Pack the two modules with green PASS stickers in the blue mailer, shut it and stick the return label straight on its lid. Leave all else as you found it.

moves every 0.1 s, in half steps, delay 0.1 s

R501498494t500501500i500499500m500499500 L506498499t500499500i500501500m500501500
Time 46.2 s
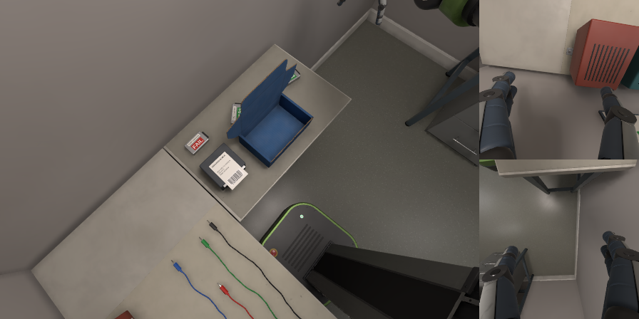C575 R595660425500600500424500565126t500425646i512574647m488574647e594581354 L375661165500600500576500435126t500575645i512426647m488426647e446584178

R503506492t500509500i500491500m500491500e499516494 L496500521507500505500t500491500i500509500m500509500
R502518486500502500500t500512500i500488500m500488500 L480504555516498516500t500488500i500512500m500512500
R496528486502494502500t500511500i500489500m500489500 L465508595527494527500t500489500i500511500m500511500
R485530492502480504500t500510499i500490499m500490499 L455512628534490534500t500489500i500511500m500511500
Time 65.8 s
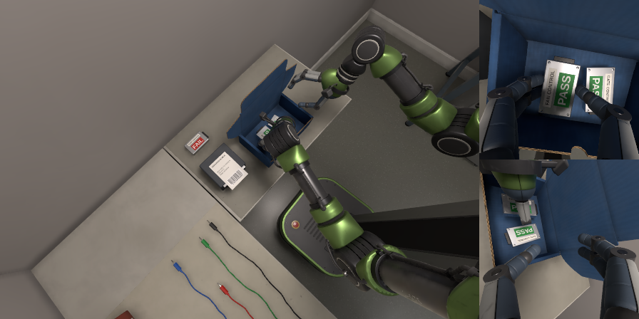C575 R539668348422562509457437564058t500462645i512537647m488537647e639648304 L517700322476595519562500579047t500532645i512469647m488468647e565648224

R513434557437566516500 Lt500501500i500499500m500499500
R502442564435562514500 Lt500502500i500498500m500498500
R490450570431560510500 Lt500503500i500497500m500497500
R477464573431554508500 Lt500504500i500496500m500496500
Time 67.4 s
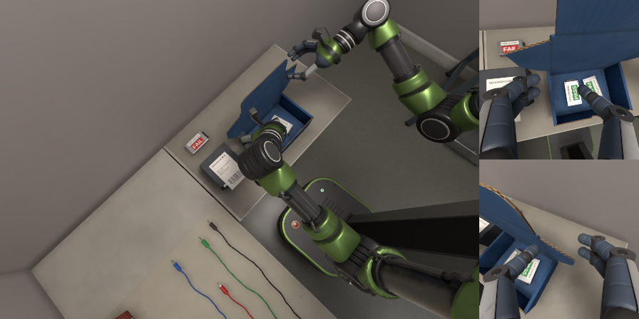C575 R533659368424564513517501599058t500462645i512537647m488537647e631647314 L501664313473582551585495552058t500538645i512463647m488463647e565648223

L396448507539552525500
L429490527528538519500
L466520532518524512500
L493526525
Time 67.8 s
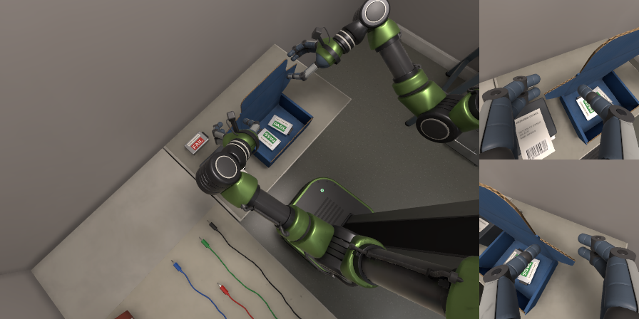C575 R533659368425564513517500599058t500462645i512537647m488537647e631647314 L486656314480566572596499527058t500538645i512463647m488463647e553646228

hold
hold
hold
hold
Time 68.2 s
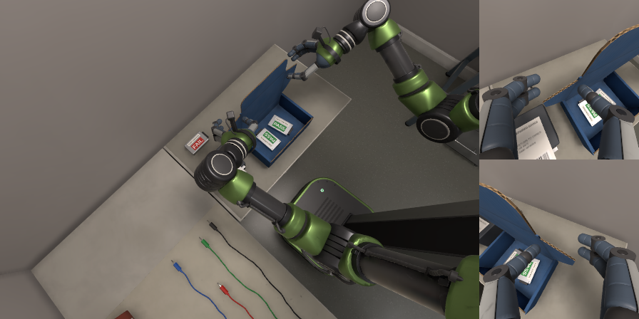C575 R533659368424564513517500599058t500462645i512537647m488537647e631647314 L486659317481564574597500524058t500538645i512463647m488463647e551646229

hold
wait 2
R502498498 L502498498
hold
R500498498
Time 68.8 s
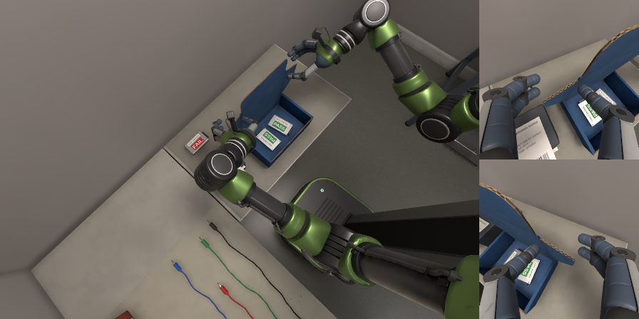C575 R533659368424564513517500599058t500462645i512537647m488537647e631647314 L486659317481564574597500524058t500538645i512463647m488463647e551646229

hold
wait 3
R493518491 L507518507
R484534484500504500500 L514536514500496500500
R481538480499520494500 L516538518496478498500
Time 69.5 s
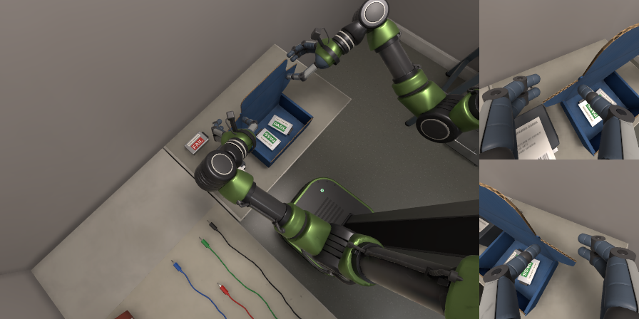C575 R532660367424564513517500598058t500462645i512537647m488537647e631647314 L486660317481564574597500524058t500538645i512463647m488463647e551646229

R486524482497540488500 L518526514489458495500
R496510482496556484500 L517510506487444494500
R504500479494562483500t500504500i500496500m500496500 L520502498485438492500t500496500i500504500m500504500
R509498479492566483500t500505500i500495500m500499500 L521498491483434490500t500495500i500505500m500505500
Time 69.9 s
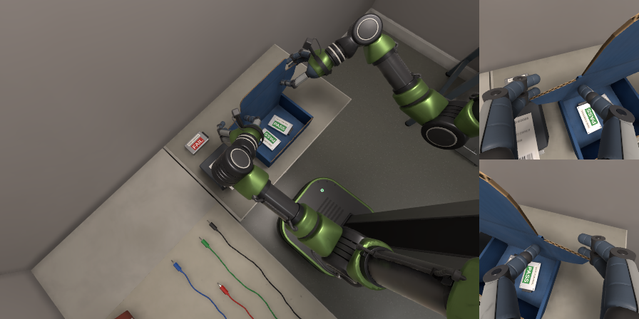C575 R530665365433569527538500593058t500462645i512537647m488537647e634648309 L488665319468569565589500545058t500538645i512463647m488463647e557647227

R511498476488568483500i500495500 L523498491482432488500i500505500m500501500
R509496477486570486500t500505500i500495500 L523498493484430486500t500495500i500505500
R505496477486574488500i500495500 L524498497488426485500t500495500i500505500m500499500
R503496475486576488500t500504500i500495500 L524496499490424485500t500495500i500505500
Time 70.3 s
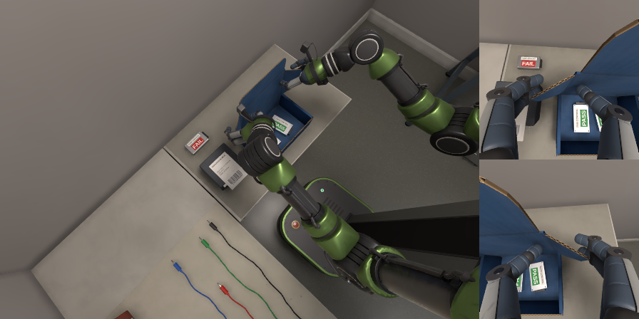C575 R532665362454577544569500573050t500467645i512531647m488537647e638648305 L491665318453577543567500574051t500534645i512469647m488464647e564648223

R501496476485576490500t500505500i500495500 L524496501492424485500t500495500i500505500
R499496478485574494500i500495500 L520496502494426485500t500495500i500505500
R498498480487568495500t500504500i500495500 L519498504496430486500t500495500i500505500
R498498480488548497500t500504500i500495500 L519498504499450488500t500495500i500505500
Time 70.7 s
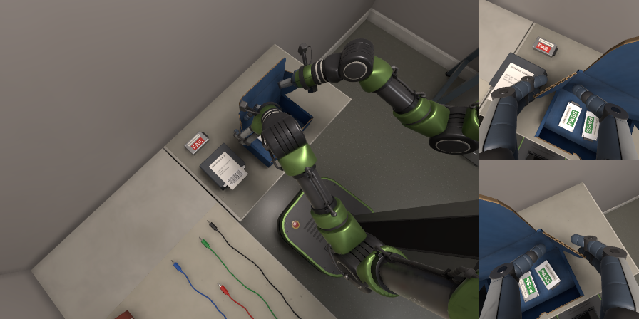C575 R532665359478583551592500539042t500472645i512525647m488537647e636648305 L494665317447583518532500595043t500528645i512474647m488463647e565648224

R498498480488524497500t500504500i500495500 L519498504499476488500t500495500i500505500
R500498482486496500500t500504501i500495500 L518498502500504486500t500496500i500505500
R502498484486476502500t500504501i500495500 L518498502502524486500t500496500i500505500
R502496486487462508500t500504500i500495500m500499500 L514496500508538487500t500496500i500505500m500500499
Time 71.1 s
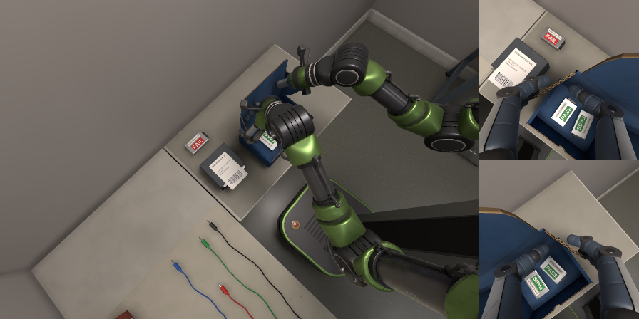C575 R532665356485587547596501528035t500476646i512520647m488538647e633648306 L497665318452587511520499598035t500523645i512480647m488461647e564648226

R503496488487456510500t500506500i500495500 L512496499511544489500t500496500i500505500
R503494490487452512500t500506500i500499500m500499500 L510494497513548488500t500496500i500501500
R501494492485452512500t500505500i500499499 L508494499514550486500t500496500
R501496494485452512500t500506500 L506496499514548486500t500496500i500502499
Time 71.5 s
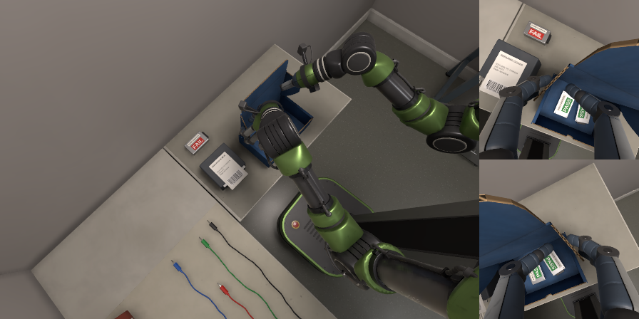C575 R532665354471589536586508550029t500483646i512521648m488538647e635648306 L499665318462589526543492590031t500518645i512480648m488461646e563648225

R502496496485456512500t500506500 L504496498512544486500t500496500
R502496498487462512500t500506500i500496499 L504496498511538489500t500496500i500504498
R502496498489470511500t500506500i500496499 L504496498511530491500t500496500
R502498498493480507500t500506500i500496499 L504498498507520493500t500496500i500504498
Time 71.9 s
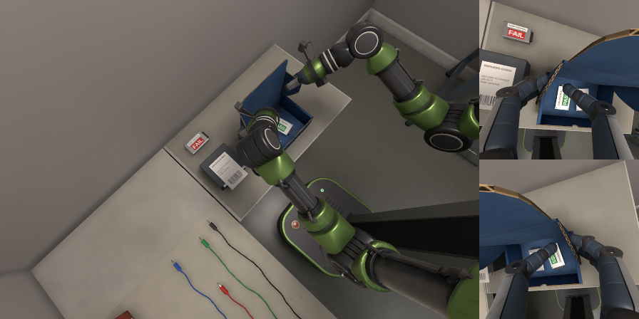C575 R532664353459589521572517567025t500489646i512524648m488537647e634648307 L500664318476589539561483577028t500513645i512476648m488461646e561647226

Rt500505497i500492497m500496499 Lt500496501i500504499m500500501
Rt500513492i500483494m500487497 Lt500496500i500503499
Rt500520486i500475491m500479495 L502500500t500495500i500503499
Rt500519487i500474490m500480495 Lt500495498i500507498m500505500
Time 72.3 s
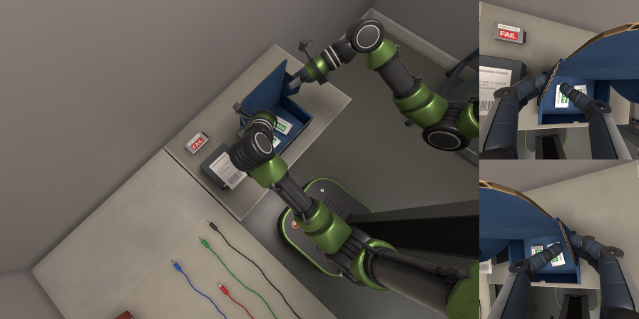C575 R532664353456588516567521571009t500500641i512521646m488530645e634648308 L500664318480588543566479572024t500509646i512474648m488461647e560647227

Rt500514492i500477492m500485497 Lt500486492i500517495m500514498
Ri500477491m500489497 Lt500479486i500525491m500521495
Lt500480486i500526491m500520495
Rt500514492i500476490m500488497 Lt500486492i500523492m500515496
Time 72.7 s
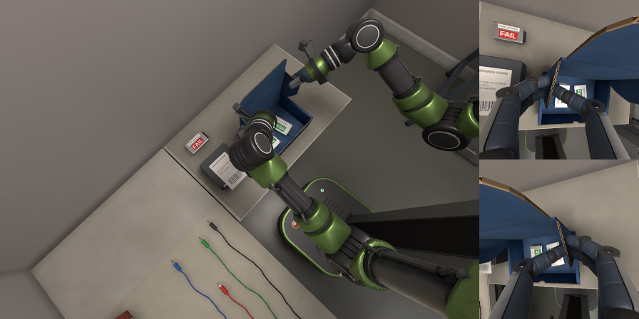C575 R532664354456588516567520571000t500505639i512518646m488523644e634648308 L500664318481588543566479572000t500494638i512480645m488475645e560647227

Lm500512497
R500498496498504502500t500510494i500480492m500492498 L504498503500494500500t500492497i500519494m500508499
R495498495497514504500t500506497i500483494m500494499 L507498507500482500500t500495498i500516495m500505500
R495500491495524507500t500504498i500484495m500496499 L511500509502470500500t500497498i500515495m500503499
R494500487495530513500t500503499i500486496m500497500 L513502508504462503500t500498499i500514496m500502500
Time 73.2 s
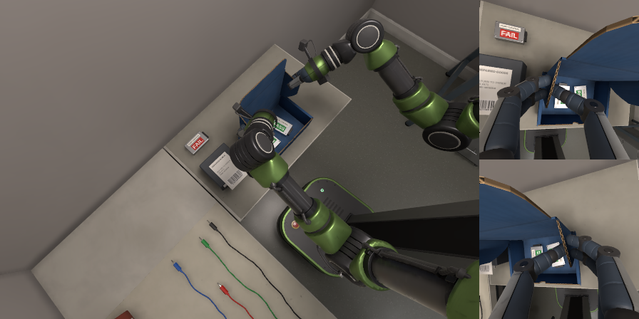C575 R532664353456588517569521570000t500505640i512518646m488524645e634648308 L500664319479588542564480574000t500494639i512481646m488475645e560647227

R502504482498526518500t500502499m500498500 L518504502511466507500t500499499i500513496m500501499
R513506476505514528500t500502499m500499500 L525508491518478516500t500499500i500512496m500500499
R525514471514502535500t500502499i500487496 L532514480525490523500t500499500
R534522466521496542500t500502499m500499500 L537520471532498532500t500497499i500513496m500501500
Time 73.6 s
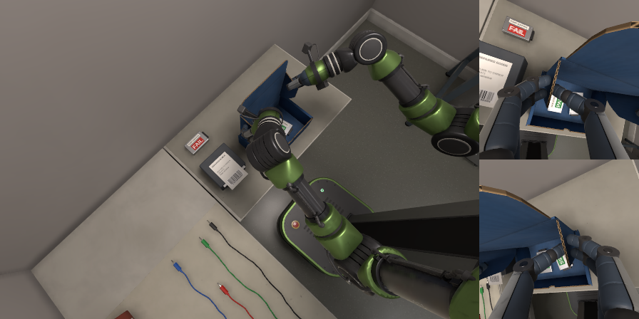C575 R532664352451584522575528559001t500504641i512519647m488524645e640648303 L501665319469586541550478584001t500496640i512480647m488475645e566648221

R540528463528492547500m500500499 L540528467537502538500t500497499
R542536463532490548500t500502499i500487496m500501500 L540534463539502542500i500512496
R540542465534490548500 L538540463540502544500
R538546467536494546500i500488496m500499500 L536544465540502544500
